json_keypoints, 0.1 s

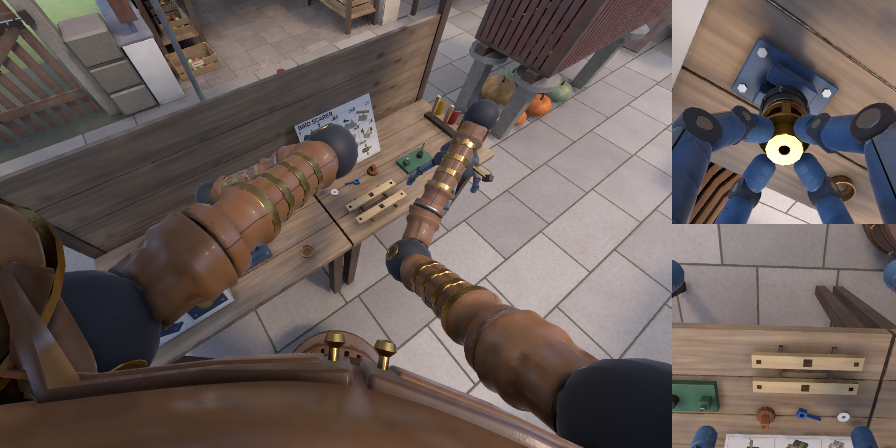R 718 -268 331, 0 0 -100, 0 100 0, 195, tips 0 -110 179, 109 0 179, 0 109 179, -109 0 179. L 475 432 167, 0 0 -100, 86 51 0, 31, tips 0 25 178, 24 -1 178, -1 -25 178, -25 1 178. Base. Camera 104 11 1057, 48 8 -87, 16 -99 0
{"right": {"points": [718.2, -268.1, 450.7, 718.2, -376.0, 331.0, 718.0, -160.6, 330.5], "thumb": [0.0, -109.6, 178.9], "index": [109.4, 0.0, 179.0], "middle": [0.0, 109.4, 179.0], "ring": [-109.4, 0.0, 179.0]}, "left": {"points": [476.0, 431.7, 287.2, 497.2, 444.5, 167.0, 453.5, 418.8, 167.3], "thumb": [0.0, 25.3, 177.8], "index": [24.4, -0.9, 178.4], "middle": [-0.6, -25.0, 177.6], "ring": [-25.4, 0.7, 178.2]}, "base": [0.0, 0.0, 0.000]}

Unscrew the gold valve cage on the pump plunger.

{"right": {"points": [718.0, -268.5, 450.7, 718.1, -376.4, 330.9, 717.8, -161.0, 330.6]}, "left": {"points": [475.7, 431.7, 287.0, 503.1, 433.5, 167.0, 448.1, 430.0, 167.0], "thumb": [0.0, 27.8, 177.3], "index": [26.5, 0.1, 177.8], "middle": [-0.8, -26.6, 177.5], "ring": [-27.4, 0.3, 177.9]}, "base": [-0.1, 0.1, -0.001]}
